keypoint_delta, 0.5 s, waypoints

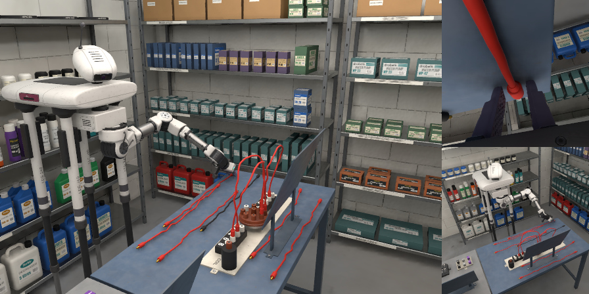R 59 819 1987, 38 70 61, -84 -1 55, 27. Base. Camera 835, 0 31 95, 100 1 0

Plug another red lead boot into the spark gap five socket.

R501503500476502515521502485
